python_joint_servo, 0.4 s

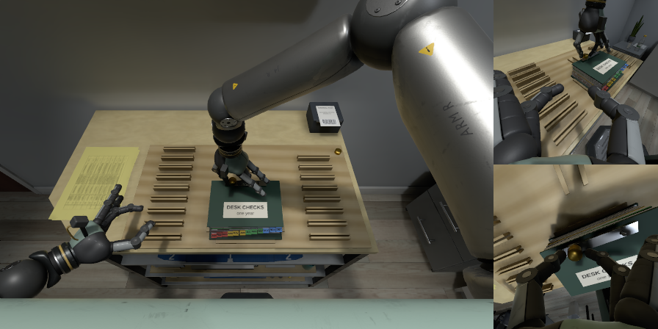R joints 107 -7 -133 89 -45 17 -65, 495 45 112, 0 1 -100, -31 -95 -1, 29, tips 0 -24 145, 23 101 130, 0 22 146, -23 102 129. L joints 11 96 -87 129 37 19 136, 348 263 172, 66 -69 -30, -72 -69 0, 38, tips 0 29 144, 23 -101 130, 0 -27 147, -23 -102 129. Torso joints 826. Base. Head 0 55. Camera 126 3 722, 57 0 -82, 0 -100 0
right.servo_j([1.861, -0.121, -2.315, 1.553, -0.787, 0.297, -1.135])
right.gripper.move(0.029)
right.move_thumb(0.000, -0.024, 0.145)
right.move_index(0.023, 0.101, 0.130)
right.move_middle(0.000, 0.022, 0.146)
right.move_ring(-0.023, 0.102, 0.129)
left.servo_j([0.193, 1.670, -1.513, 2.252, 0.648, 0.331, 2.371])
left.gripper.move(0.038)
left.move_thumb(0.000, 0.029, 0.144)
left.move_index(0.023, -0.101, 0.130)
left.move_middle(0.000, -0.027, 0.147)
left.move_ring(-0.023, -0.102, 0.129)
torso.move(0.826)
base.move(0.000, 0.000, 0.000)
head.move(0.001, 0.959)

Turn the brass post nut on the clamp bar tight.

right.servo_j([1.835, -0.101, -2.276, 1.546, -0.837, 0.274, -1.109])
right.gripper.move(0.024)
right.move_thumb(0.000, -0.020, 0.145)
right.move_index(0.023, 0.103, 0.129)
right.move_middle(0.000, 0.019, 0.146)
left.servo_j([0.193, 1.668, -1.513, 2.251, 0.647, 0.330, 2.371])
left.move_index(0.023, -0.103, 0.129)
left.move_ring(-0.023, -0.102, 0.130)
